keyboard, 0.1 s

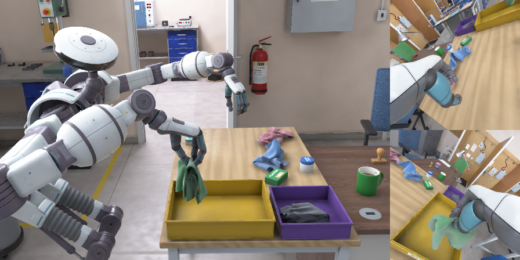R -26 543 1109, 18 98 1, 98 -18 4, 0, tips 16 42 153, 31 59 154, 6 64 155. L 178 603 1778, -1 100 0, -61 0 79, 41, tips 21 -27 153, 30 -88 155, 6 -88 154. Base. Camera 757, -1 37 93, 100 3 0

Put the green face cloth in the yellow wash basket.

R> a7 f3 s11 e1 L> d2 s2 q1
